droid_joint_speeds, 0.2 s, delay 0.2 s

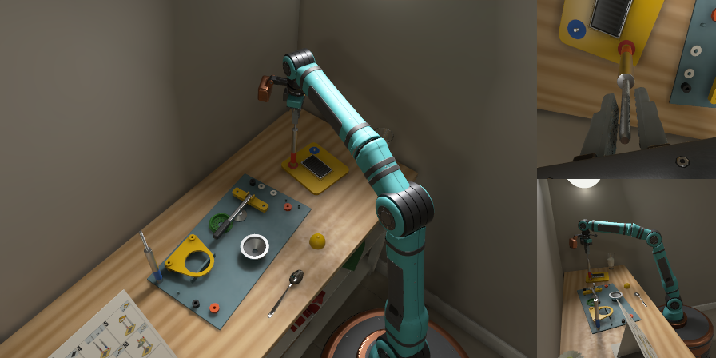R joints 0 14 70 0 96 -47, 793 -7 265, 0 0 -100, -72 69 0, 18. Base. Camera -181 640 1347, 56 -31 -77, -49 -87 0

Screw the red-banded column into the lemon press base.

[0.00, 0.01, -0.01, 0.00, -0.01, -2.10, 0.83, 0.000, 0.000, 0.00]
